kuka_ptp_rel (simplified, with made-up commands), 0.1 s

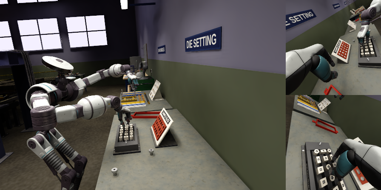R joints 115 54 -91 114 88 -48 -2, 678 -96 982, 3 4 -100, 48 88 5, 15, tips 21 33 153, 23 83 155, 9 55 90. L joints 150 74 -109 113 105 -49 -3, 685 296 1185, 15 -13 -98, -74 64 -20, 9, tips 21 -37 153, 24 -79 154, 9 -54 92. Torso joints 431. Base. Camera 1060 -1370 1497, -17 96 -22, 98 16 -8

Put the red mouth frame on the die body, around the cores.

R: PTP_REL {A1 0.03, A2 -0.25, A3 -0.04, A4 -0.12, A5 -0.12, A6 -0.08, A7 0.17}
R: GRIP(15.6)
R: SET_middle({middle_x -0.1, middle_y -0.1, middle_z 1.1})
L: PTP_REL {A1 -0.12, A2 0.10, A3 -0.02, A4 -0.20, A5 0.22, A6 0.05, A7 -0.37}
L: GRIP(9.3)
SET_base({forward 1.0, left 3.1, turn_left 0.00})
